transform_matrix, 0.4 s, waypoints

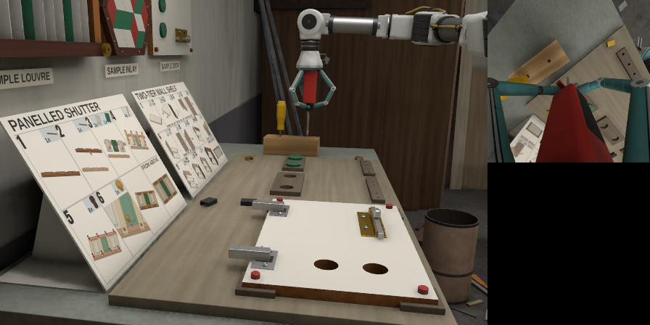R 236 -762 164, 0 1 -100, 16 99 1, 25, tips 0 -19 166, 18 10 166, -15 9 166. Base. Camera 956 596 360, -33 -91 -23, -94 34 1
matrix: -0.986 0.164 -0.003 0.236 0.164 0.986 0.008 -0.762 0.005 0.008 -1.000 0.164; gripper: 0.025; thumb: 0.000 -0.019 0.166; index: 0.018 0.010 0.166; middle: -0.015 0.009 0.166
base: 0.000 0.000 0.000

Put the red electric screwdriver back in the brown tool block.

matrix: -0.986 0.166 -0.004 0.217 0.166 0.986 -0.002 -0.827 0.003 -0.003 -1.000 0.159; gripper: 0.010; thumb: 0.000 0.002 0.155; index: -0.011 -0.002 0.145; middle: 0.006 -0.008 0.150
